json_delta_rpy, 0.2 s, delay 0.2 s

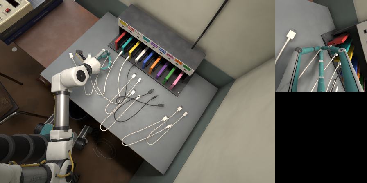R 587 -220 22, 79 -11 -61, 18 -90 40, 3, tips 0 -8 200, 5 3 199, -8 5 200. Base. Camera 180 -464 841, 32 3 -95, 33 -94 8

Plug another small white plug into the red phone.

{"arm": {"position": {"x": 0.0, "y": -0.2, "z": 2.5}, "grip": 0.00, "index": {"index_x": 1.2, "index_y": -0.6, "index_z": 0.3}}}
